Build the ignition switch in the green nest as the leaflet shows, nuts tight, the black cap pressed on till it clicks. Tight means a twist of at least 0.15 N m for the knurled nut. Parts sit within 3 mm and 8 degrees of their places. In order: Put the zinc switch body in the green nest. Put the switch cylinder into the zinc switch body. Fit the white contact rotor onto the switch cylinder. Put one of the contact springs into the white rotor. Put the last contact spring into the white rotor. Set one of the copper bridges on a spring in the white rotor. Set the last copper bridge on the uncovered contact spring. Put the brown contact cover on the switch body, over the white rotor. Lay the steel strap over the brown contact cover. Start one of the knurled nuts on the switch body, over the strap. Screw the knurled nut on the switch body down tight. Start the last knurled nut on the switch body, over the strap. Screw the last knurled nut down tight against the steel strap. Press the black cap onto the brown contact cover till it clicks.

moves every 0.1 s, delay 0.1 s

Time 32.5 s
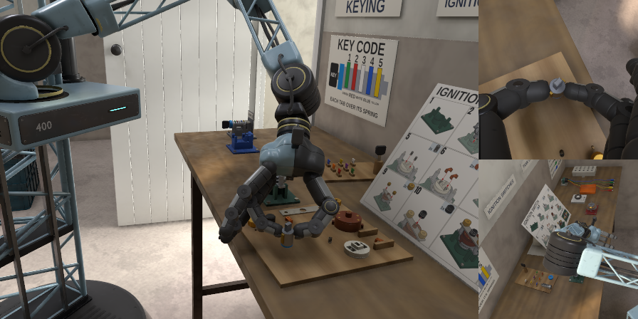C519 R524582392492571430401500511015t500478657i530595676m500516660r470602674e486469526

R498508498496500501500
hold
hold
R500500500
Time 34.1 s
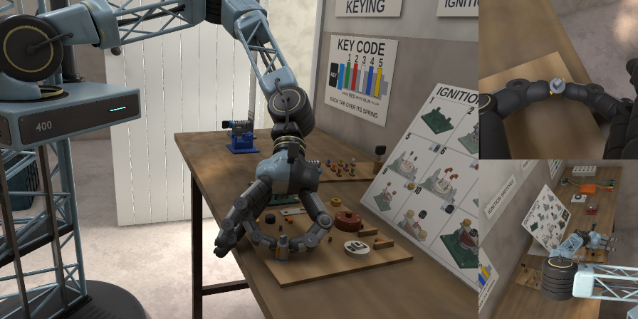C519 R523587391491565425401498511015t500478657i530595676m500516660r470602674e488485534

hold
hold
hold
Rm500496499r500504498
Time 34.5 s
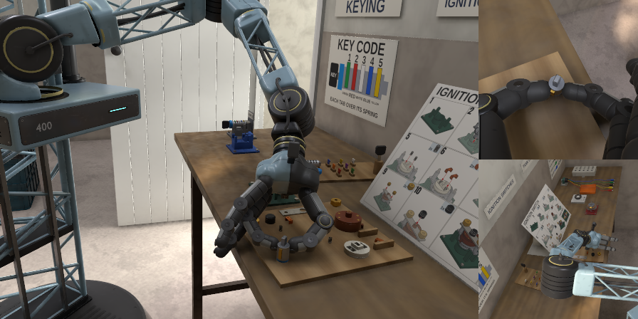C519 R523587391491565425401498511013t500479657i530595676m500515659r470602674e488484534

Rt500501500m500499500r500501499
Rt500499500m500501500r500499500
Rr500499501
Rt500498500m500501500
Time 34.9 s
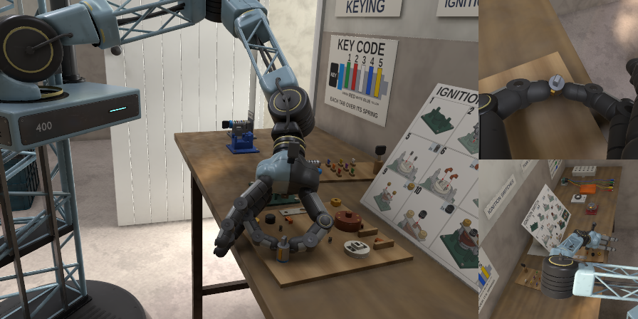C519 R523587391491565425401498511013t500479657i530595676m500515660r470603673e488484534

Rt500498500m500502500
Rt500496500i500505497m500505500r500503498
Rt500493500i500514493m500509500r500510493
Ri500520488m500509500r500515489
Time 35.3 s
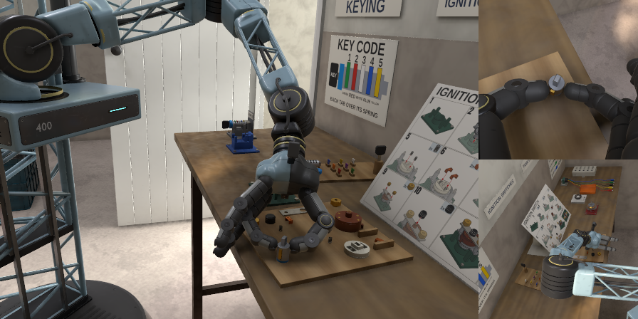C519 R523587391491565425401498511020t500476657i530597675m500518659r470604673e488484534

Rt500497500i500517489r500516488
Ri500514490r500512490
Ri500511492r500508493
Ri500508494m500501501r500505496
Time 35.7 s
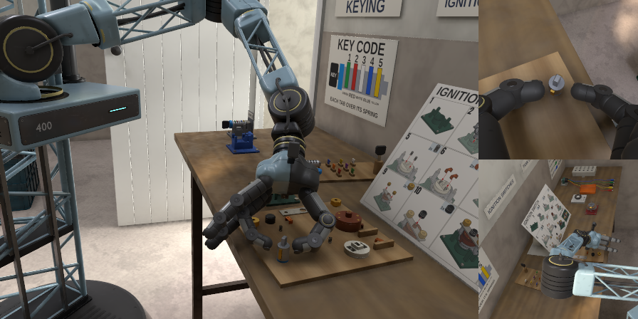C519 R523587391491565425401498511031t500471657i530618662m500526659r470620660e488484534

R500498500i500505496
R500496501e498504505
R500493503e496504508
R500489505e494502510
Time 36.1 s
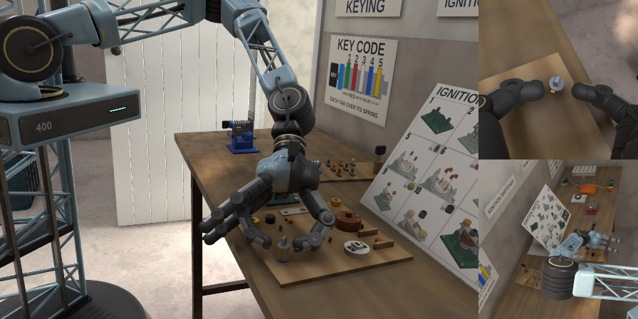C519 R523587391491565425401499511032t500471657i530624657m500527660r470625657e487484535

R500485507e492501511
R501484507e491502513
R500490505
R500496501
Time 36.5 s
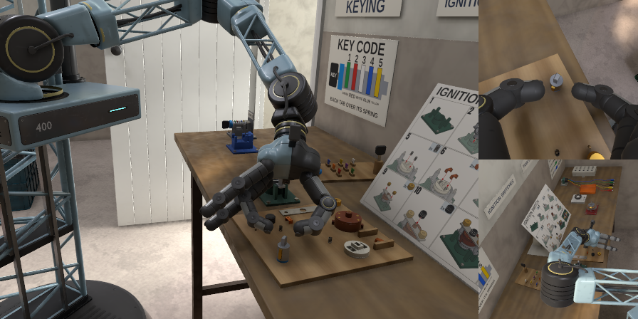C519 R523580395491565425401499511032t500471657i530624657m500527660r470624657e484485539

hold
hold
R500492499504496504500t500502501m500497500e500480491
R500486499510492508500t500505501m500495500e499455478
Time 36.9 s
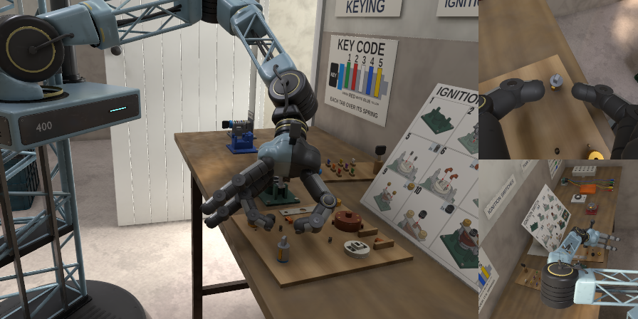C519 R523580395491565425401498511032t500471657i530624657m500527660r470624657e484485540

R499487498515487511500m500495500e500443465
R499493497518484512500t500504500m500495500e500444458
R500494497519483513500t500503500m500496500e501450454
R500495497519481512500t500503500e499455454
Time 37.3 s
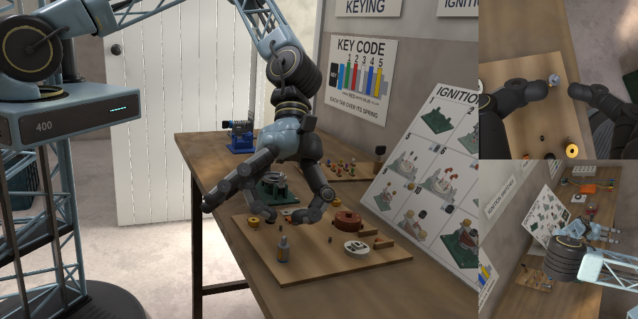C519 R523576394493577437402484492023t500476658i530624657m500522660r470624657e483465528

R500495498519480510500t500499499e499460454
R500496498519480509500t500501498i500498502m500496498r500499501e496458446
R500495496519479508500t500502500i500501500m500499500r500500499e493455437
R500496495520478507500t500501500i500499500m500498499r500499500e494464440
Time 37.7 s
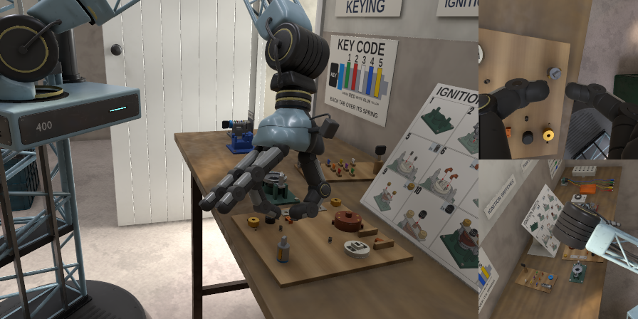C519 R523574394495590457412476460019t500477658i530624657m500519660r470624657e482448508

R500496495519477505500i500501499m500501501r500501499e497476448
R501498496519477503500t500501500r500505496e496481448
R501499495518478502500i500505496r500505496
R500503493516481501500i500504496
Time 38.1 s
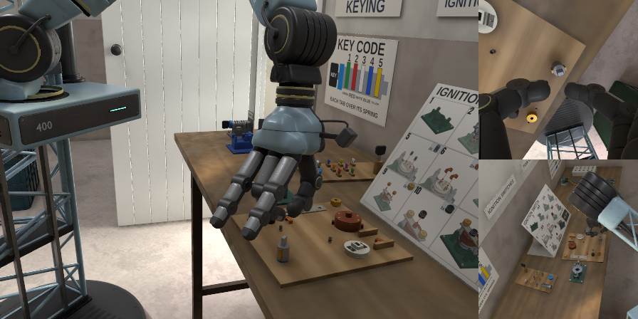C519 R523573392499599485435488425016t500478658i530622659m500518660r470623658e479436486

R500508493513484500500i500502498
R500507496508490499500
R500503498
R500500501501500500500
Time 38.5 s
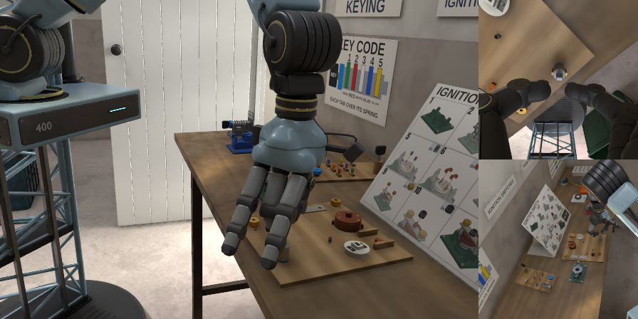C519 R523575390500600500451500413016t500479658i530625657m500518660r470623658e478433468

hold
hold
hold
hold
R499507498
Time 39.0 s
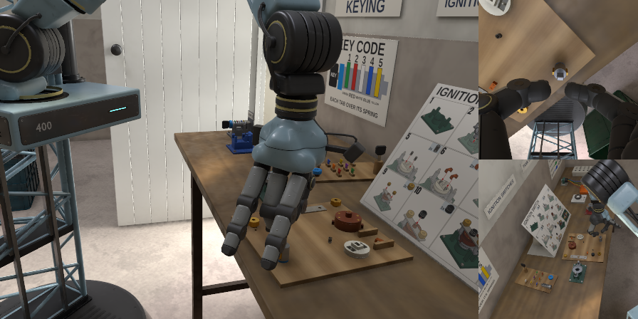C519 R523575390500600500451500413016t500479658i530625657m500518660r470623658e478433467

R498513497
R498515498
R499512499
hold
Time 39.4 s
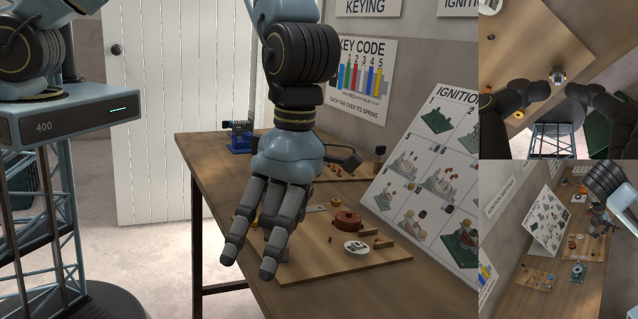C519 R523580390500600500451500413016t500479658i530625657m500518660r470623658e480435466

R500503500
hold
hold
Rt500502500m500498500
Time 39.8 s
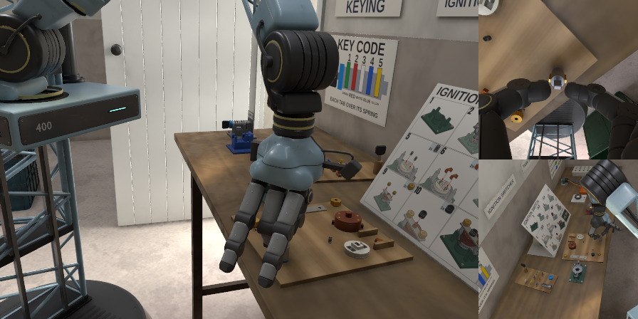C519 R523581390500600500451500413016t500479658i530625657m500518660r470623658e480436465

Rt500505500m500495500
hold
Rt500505500m500495500
Rt500504500m500495500
Rt500504500m500495500
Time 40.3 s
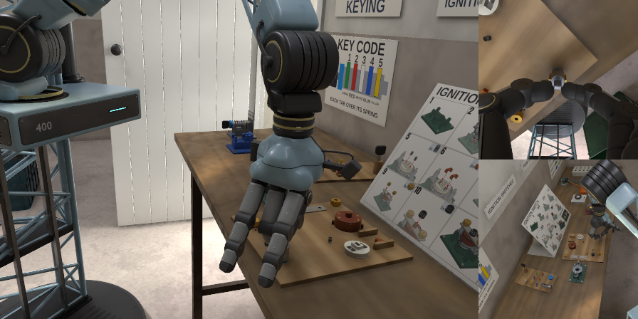C519 R523581390500600500451500413007t500483658i530625657m500513660r470623658e480436465

Rt500501500m500499500
Rt500500499i500498502m500497498r500501499
Rt500501498i500493506m500495496r500497502
Rr500494505
Rt500503498i500493506m500495498r500494505
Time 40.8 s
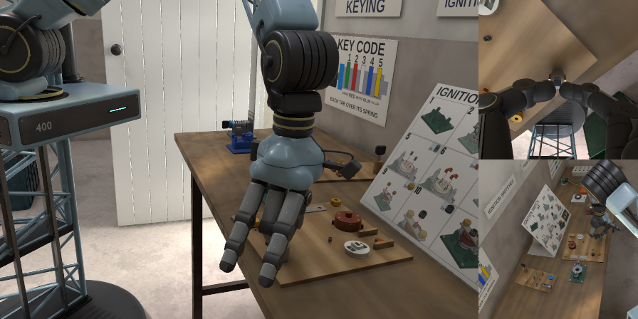C519 R523581390500600500451500413003t500485658i530623658m500511660r470622660e480436465

Rt500504498i500492506m500495498r500495503
Ri500492506r500496503
R500498500i500492506r500496503
R500488500i500492505r500498501
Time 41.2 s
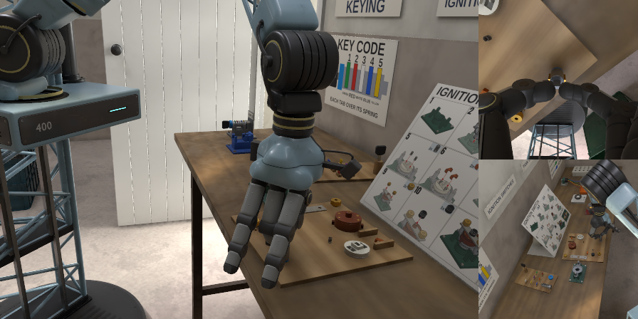C519 R523581390500600500451500413003t500484658i530614666m500511660r470611669e480436465

R500476502500501500500
R500464509500505500500
R500459518500510500500i500495503m500494497r500496502
R500464532500513500500i500494503r500494503e480482535
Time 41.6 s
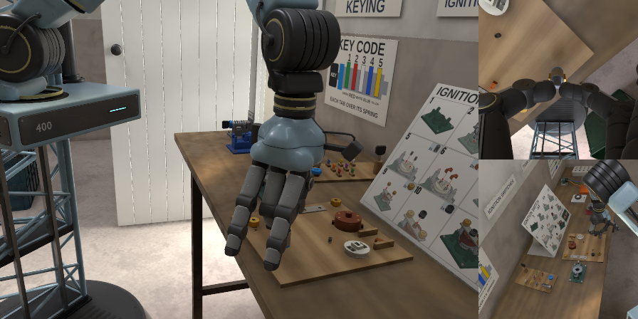C519 R523572391500600500448500414003t500485658i530605671m500511660r470608670e476431468

R499475544500515501500
R500488552500515501500i500496502r500494503
R499496554500515501500i500496502r500494503
R499498554500515500500
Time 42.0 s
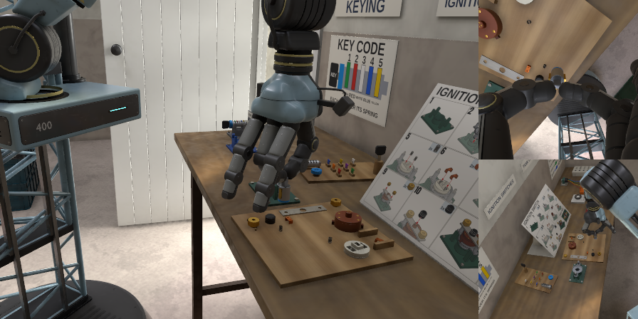C519 R523562405500600500434500425003t500485658i530600674m500511660r470603673e468425484

R500499554500515500500i500497501r500495502
R499499554500515501500
R499499554500515501500i500498501r500497501e484501539
R499500554500515500500e483503539
